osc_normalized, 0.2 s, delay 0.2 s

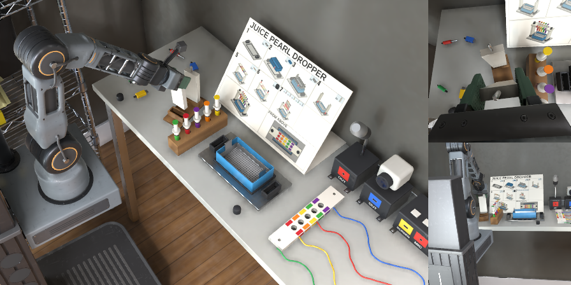R 488 73 183, 68 19 -71, 27 -96 0, 50. Base. Camera -122 -1059 1471, 34 52 -78, 84 -55 0

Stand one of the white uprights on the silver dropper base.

[0.017, -0.084, 0.137, 0.001, -0.074, -0.219, 0.15, 0.000, 0.000, 0.000]
